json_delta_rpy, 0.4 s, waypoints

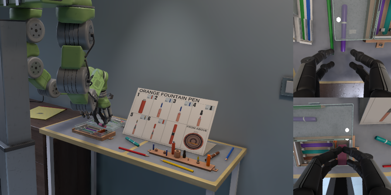R 420 73 82, 13 2 -99, 20 -98 0, 0, tips 18 -6 146, 18 7 146, -18 18 146, -18 -18 146. L 492 305 53, 0 0 -100, -99 -16 0, 39, tips 18 27 147, 18 -28 147, -18 -28 147, -18 27 147. Base. Camera -533 -1155 598, 70 67 -23, 70 -72 4

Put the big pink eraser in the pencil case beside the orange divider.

{"right": {"position": {"x": -1.8, "y": -1.1, "z": -25.1}, "rotation": {"roll": 0.2, "pitch": 0.5, "yaw": 0.7}, "thumb": {"thumb_x": 0.0, "thumb_y": 2.7, "thumb_z": -1.1}, "index": {"index_x": 0.0, "index_y": -3.1, "index_z": -1.0}, "middle": {"middle_x": 0.0, "middle_y": -4.6, "middle_z": -1.3}, "ring": {"ring_x": 0.0, "ring_y": 5.0, "ring_z": -1.4}}, "left": {"position": {"x": -0.2, "y": -0.2, "z": 0.1}, "grip": 0.30, "thumb": {"thumb_x": 0.0, "thumb_y": 0.1, "thumb_z": 0.0}, "index": {"index_x": 0.0, "index_y": 0.3, "index_z": -0.1}, "middle": {"middle_x": 0.0, "middle_y": 0.4, "middle_z": -0.1}, "ring": {"ring_x": 0.0, "ring_y": 0.1, "ring_z": -0.1}}, "base": {"forward": 0.0, "left": 0.1, "turn_left": 0.0}}
